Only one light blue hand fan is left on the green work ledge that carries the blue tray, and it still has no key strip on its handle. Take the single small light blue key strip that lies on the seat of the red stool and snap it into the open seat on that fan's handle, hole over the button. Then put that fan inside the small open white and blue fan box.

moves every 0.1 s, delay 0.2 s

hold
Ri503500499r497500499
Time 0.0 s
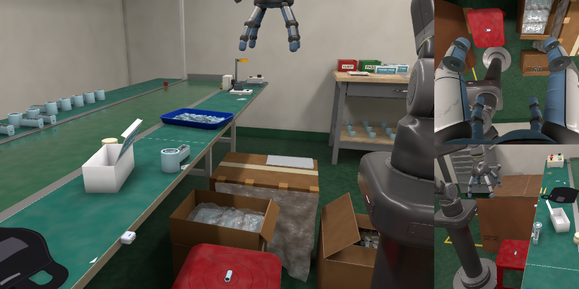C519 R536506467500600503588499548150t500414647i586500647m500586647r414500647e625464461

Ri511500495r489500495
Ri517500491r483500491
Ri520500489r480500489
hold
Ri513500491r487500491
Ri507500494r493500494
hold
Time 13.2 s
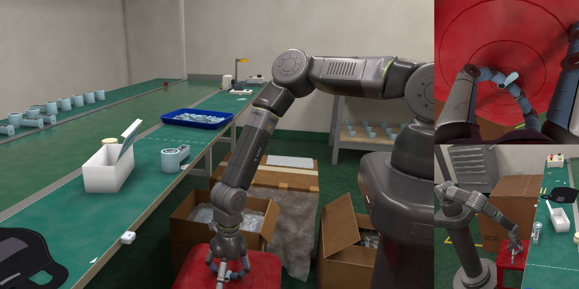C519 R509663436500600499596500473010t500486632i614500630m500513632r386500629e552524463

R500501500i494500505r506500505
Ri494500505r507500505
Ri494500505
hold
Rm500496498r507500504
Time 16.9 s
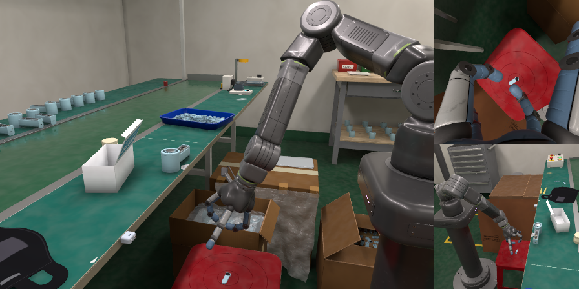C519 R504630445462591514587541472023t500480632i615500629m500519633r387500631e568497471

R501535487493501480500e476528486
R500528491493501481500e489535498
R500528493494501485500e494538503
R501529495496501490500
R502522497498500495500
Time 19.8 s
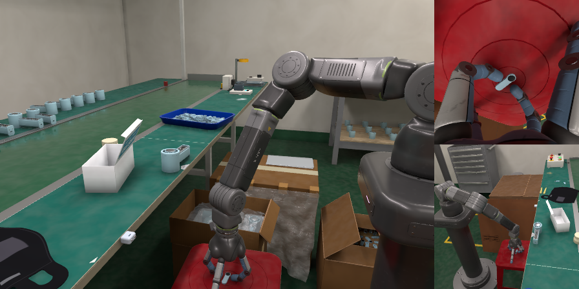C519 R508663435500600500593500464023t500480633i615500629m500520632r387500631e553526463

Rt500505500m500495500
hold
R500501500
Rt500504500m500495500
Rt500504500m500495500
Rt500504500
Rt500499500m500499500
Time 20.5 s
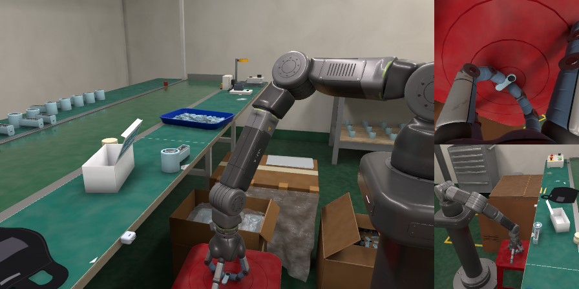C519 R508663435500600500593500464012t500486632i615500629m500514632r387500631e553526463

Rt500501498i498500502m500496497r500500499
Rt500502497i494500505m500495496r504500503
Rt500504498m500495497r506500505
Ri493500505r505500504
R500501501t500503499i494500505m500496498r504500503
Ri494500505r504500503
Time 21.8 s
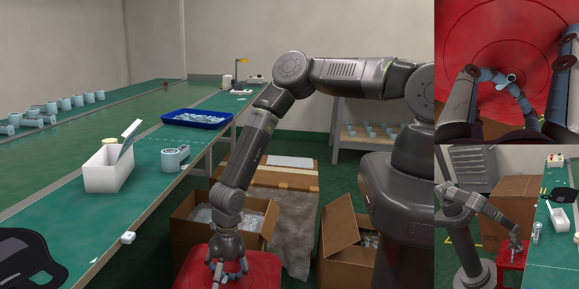C519 R508663435500600500593500464009t500488632i608500635m500512632r393500636e553526464

R502474501501499500500
R504459502503490503500
R507449504506480506500
R510446505512472509500e508439491
R511450505517469510500e506442483
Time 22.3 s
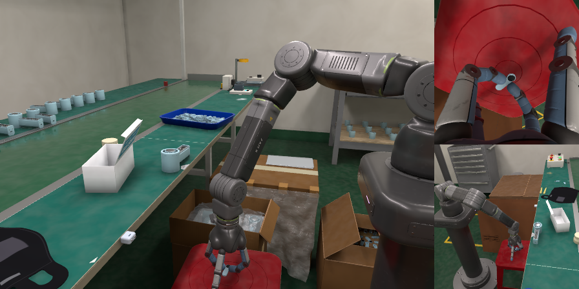C519 R508654436499600501594501467009t500488632i604500638m500512632r398500639e554518464

R510455504522468509500e503450478
R508457504524468508500
R506459504524468505500
R505459505524467501500
R502458506521466495500
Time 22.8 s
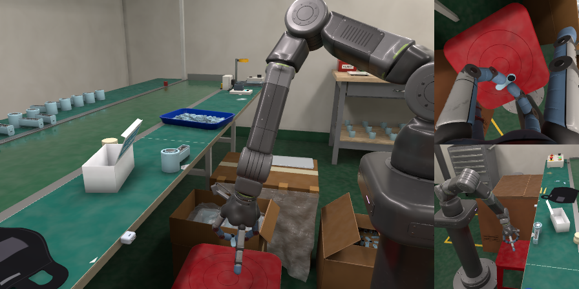C519 R512631438480595523597517516009t500488632i603500638m500512632r398500639e557493457

R501457507519465490500
R498457509516465486500
R496458509514465485500e522460471
R493459509513465484500e524464474
R491460510513465484500e525469477
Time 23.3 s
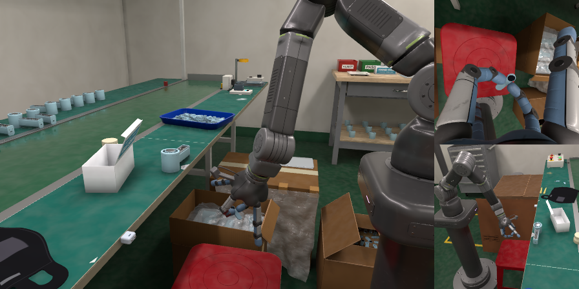C519 R513612442469587537574497567009t500488632i603500638m500512632r398500639e561474443

R489461511514465484500
R486463513514465484500
R483465513514465484500
R482466514513466484500
R481470514509468484500e516492503
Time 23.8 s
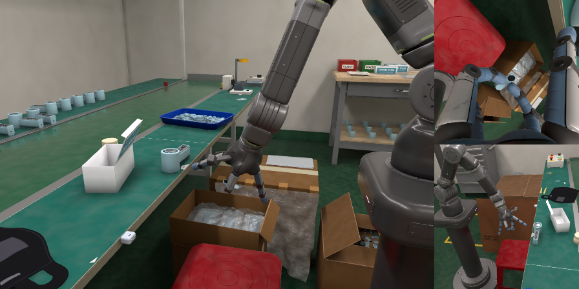C519 R509594447470587539524467591009t500488632i603500638m500512632r398500639e571460433

R481474514505470484500e515498517
R481477515502472485500e514504530
R481480515498474486500e514511541
R481482515495475487500e513518549
R479483516491475487500e512528558
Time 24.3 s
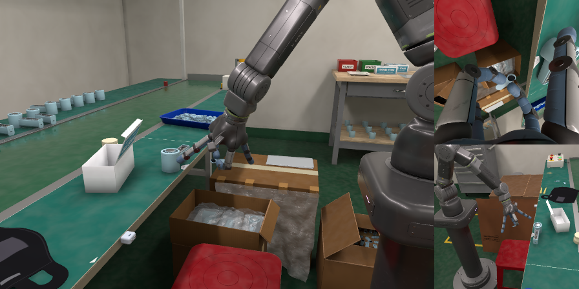C519 R499580454473590535466457584009t500488632i603500638m500512632r398500639e580458439

R477483518488473487500e509538561
R474483521485472487500
R472485523482470489500
R470488525480470491500
R468494526481471495500
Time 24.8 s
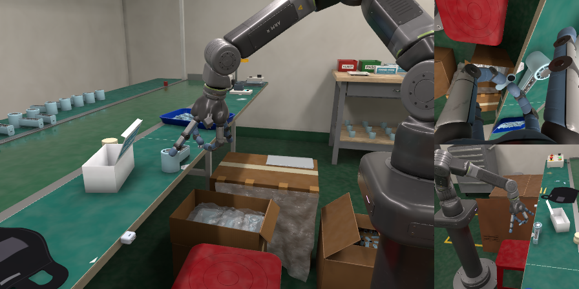C519 R491573460482597513431478569009t500488632i603500638m500512632r398500639e583470460

R467499527485473498500
R469506526489476500500
R475515522494485500500
R482520515
R491515508
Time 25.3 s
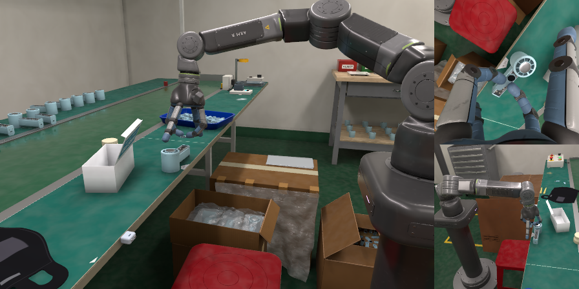C519 R477570471492598481407500536009t500488632i603500638m500512632r398500639e572496472

hold
R499501501
hold
hold
R500500500500499500500t500505497i501500499m500492495r498500498
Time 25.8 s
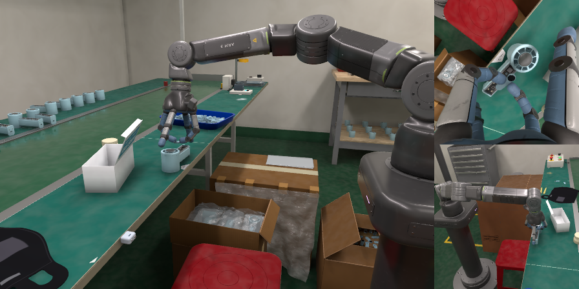C519 R472575474493597478405500531009t500488632i603500638m500512632r398500639e566503471

R500502500t500510493m500485489r497500498
R499504499t500515488m500478481r498500499
R499506499i500500499m500477481r499500499
R499506499499500501500
R499506499i501500499r502500501
R499505499t500515487i502500499r504500503
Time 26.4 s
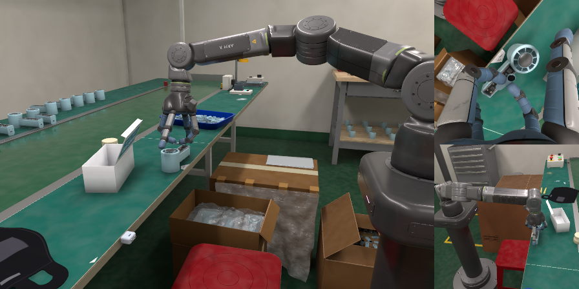C519 R472577474493597478405500530008t500488632i600500641m500512632r398500639e565504471

R499505499r505500503
R500505500
R500506500m500477480r501500500
R500506499r501500500
R500506499r502500501
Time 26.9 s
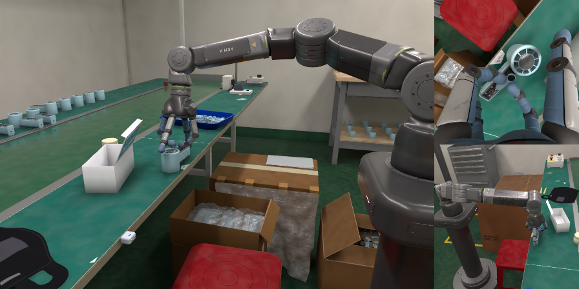C519 R472579474493597477405500530008t500488632i600500641m500512632r403500642e565505471

R500505499r504500502
R500505500
R500507500
R500507500r503500501
R500507500
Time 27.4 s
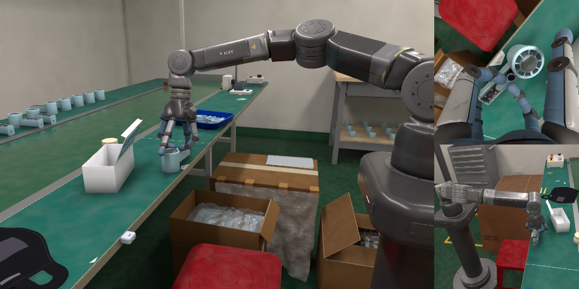C519 R472581474493597477405500530008t500488632i601500640m500512632r406500643e565506472

R500509500
R500511500t500515488r502500501
R500512500
R500500500500500500500
hold
hold
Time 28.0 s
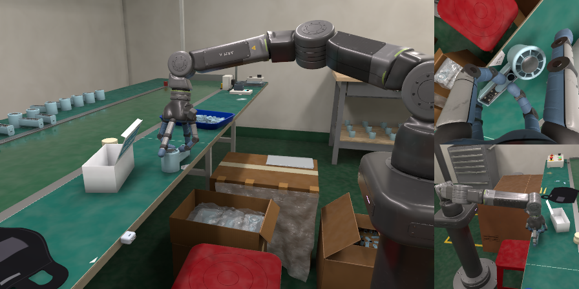C519 R471582474492597478405499530009t500488631i601500640m500512632r410500645e565506472

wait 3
R500500500
R500498500
R500496500
R500495500
R500496500
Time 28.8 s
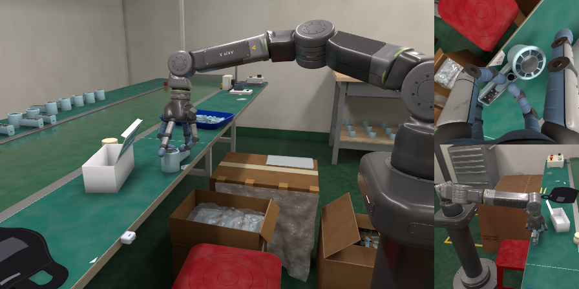C519 R472582474492597478405499530008t500488632i601500640m500512632r410500645e565506472

hold
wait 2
R500502500t500508494m500487491
R500504500t500500499m500499500
R500504500t500499500m500501500
R500501500t500498500m500502500
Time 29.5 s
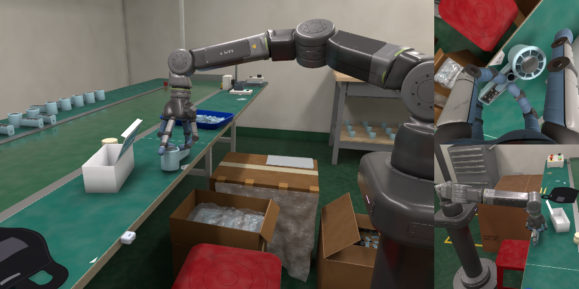C519 R472581474492597478405499530008t500488632i601500640m500512632r410500645e565506472

R500496500501501500500t500497500m500503500
R500491499502505500500t500497500m500504500
R500486497505512501500t500493500i506500496m500507500r490500495
R500484494508519503500r486500492
R499485491511524504500i511500492m500505500r483500489
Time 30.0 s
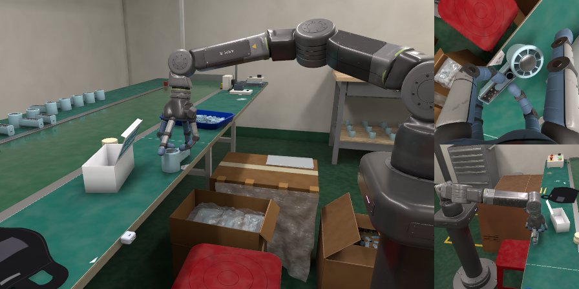C519 R471580474492597479405499532013t500485632i601500640m500515633r410500645e566505472

R498490489511526504500r487500491
R498495491508519503500i507500494r489500492
Ri507500494
R500499499i504500497r494500496
Ri504500496
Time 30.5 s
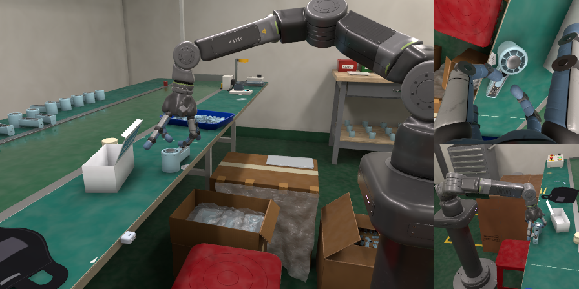C519 R471575470483598497421488560025t500479632i609500634m500521632r391500634e570491469

Ri503500497
Ri502500498
Rt500492507i498500502m500508507r504500503
Rt500473515i488500509m500528515r513500509
Rt500452516i478500514m500547516r522500514
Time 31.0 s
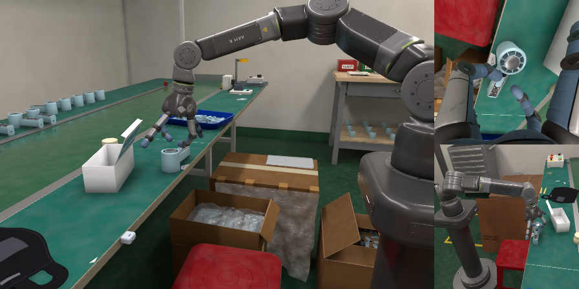C519 R471575470482598498422487562026t500479632i614500630m500521632r386500629e570491469

Rt500449509i475500515m500555508r524500514
Rt500460500m500541500
Rt500478497i490500505m500524497
hold
Rm500504499
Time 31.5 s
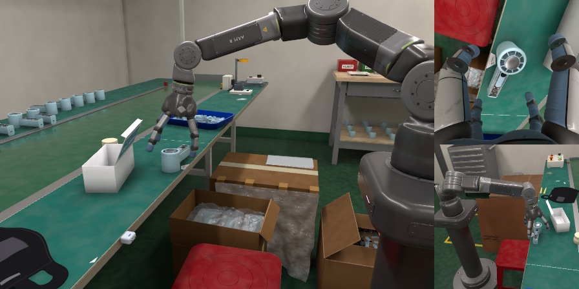C519 R471575470482598498422487561136t500424649i590500645m500576649r410500645e570491469

R500500499500501500500t500505499i496500500m500498499r504500500
R499502496503506501500t500511500i491500500m500491500r509500500
R498503491505512502500t500512500i488500500m500489500r512500500
R497504488507516503500t500510500i489500500m500489500r511500500
R498504488507517503500t500506500i489500500m500489500r511500500
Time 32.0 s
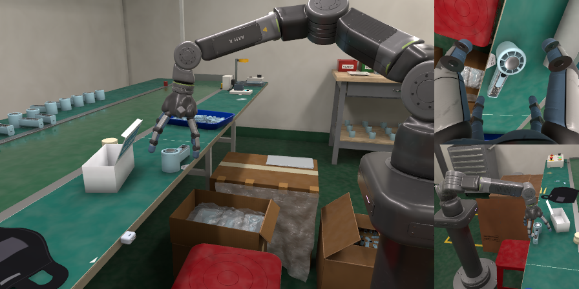C519 R471575470482598500424486563146t500420647i582500647m500582647r417500647e570490468

R498504487508517503500t500505500i489500500m500489500r511500500
R497504487508517503500t500504500i489500500m500489500r511500500
R496506488506514503500t500505500i489500500m500489500r511500500
R497508490504511502500t500506500i489500500m500489500r511500500
R499506493503506501500t500507500i489500500m500489500r512500500
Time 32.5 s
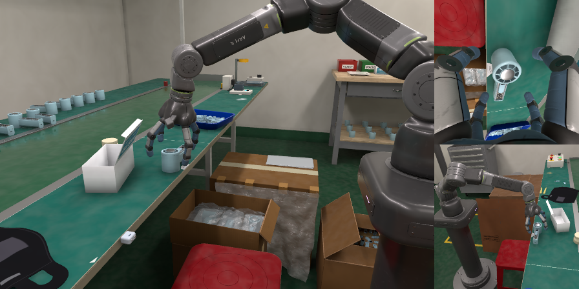C519 R469577465479597516443475578117t500432647i565500647m500565647r435500647e567483461

R500503496t500508500i489500500m500489500r512500500
Rt500509500i489500500m500489500r512500500
Rt500509500i495500500m500495500r505500500
Rt500509500i495500500m500495500r505500500
Rt500510500i496500500m500496500r503500500
